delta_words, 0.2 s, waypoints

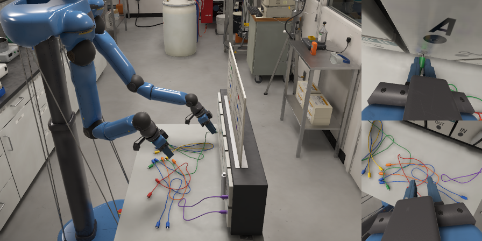R -79 874 1272, 43 87 25, 51 0 -86, 28. L 155 1005 1673, 55 84 -2, -4 0 -100, 14. Base. Camera 1094, -1 49 87, 100 3 0

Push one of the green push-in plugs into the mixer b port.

R right 0 L right 12 up 1 near 1 tipleft 1 close 14 B500500500
